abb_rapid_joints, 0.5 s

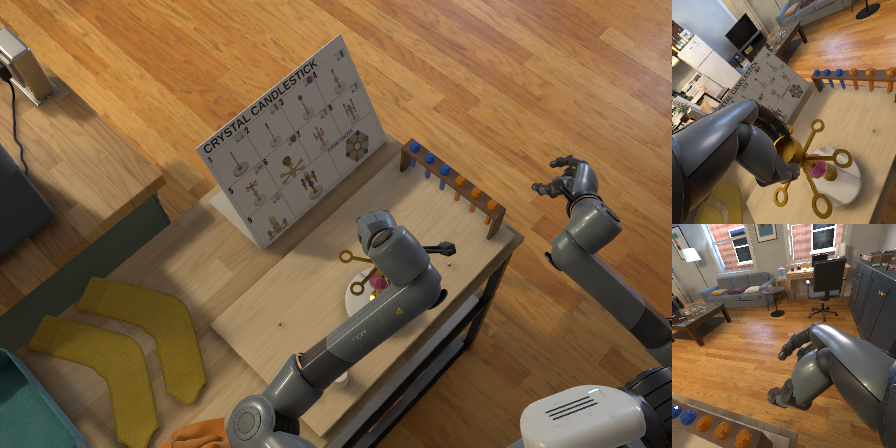R joints -8 43 3 129 4 -79 109, 537 -424 1016, 67 18 -72, 26 -97 0, 29, tips 17 15 124, 26 78 125, 6 43 74, -13 41 66. L joints 61 30 -49 116 39 -101 64, 540 -37 1072, -1 1 -100, -98 21 1, 41, tips 17 -16 123, 26 -73 124, 6 -74 125, -14 -43 57. Torso joints 657. Camera 68 270 2229, 43 -20 -88, -48 -88 -4
T_ROB_R: MoveAbsJ [-7.6,43.1,3.3,129.5,4.2,-78.6,109.1], vmax, fine, tool0;
T_ROB_R: g_MoveTo 28.9;
T_ROB_R: Set_thumb [16.7,15.1,123.6];
T_ROB_R: Set_index [26.3,77.7,125.2];
T_ROB_R: Set_middle [5.6,43.4,74.3];
T_ROB_R: Set_ring [-13.1,40.5,66.4];
T_ROB_L: MoveAbsJ [60.7,29.8,-48.8,115.8,39.0,-100.6,63.5], vmax, fine, tool0;
T_ROB_L: g_MoveTo 40.7;
T_ROB_L: Set_thumb [16.8,-16.1,123.3];
T_ROB_L: Set_index [25.9,-73.2,124.4];
T_ROB_L: Set_middle [5.6,-73.5,124.7];
T_ROB_L: Set_ring [-13.6,-43.1,56.6];
Set_torso [657.2];

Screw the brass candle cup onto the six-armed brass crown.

T_ROB_R: MoveAbsJ [-7.5,43.1,3.2,129.3,4.2,-78.6,109.1], vmax, fine, tool0;
T_ROB_R: g_MoveTo 29.1;
T_ROB_R: Set_thumb [16.4,15.5,123.6];
T_ROB_R: Set_index [25.9,77.8,125.2];
T_ROB_R: Set_middle [5.6,43.8,74.0];
T_ROB_R: Set_ring [-13.4,40.7,65.9];
T_ROB_L: MoveAbsJ [59.9,30.0,-49.4,115.8,38.1,-99.7,63.6], vmax, fine, tool0;
T_ROB_L: g_MoveTo 25.7;
T_ROB_L: Set_thumb [17.4,-27.1,121.6];
T_ROB_L: Set_index [26.0,-67.7,123.5];
T_ROB_L: Set_middle [5.6,-68.1,122.5];
T_ROB_L: Set_ring [-13.4,-42.7,56.6];
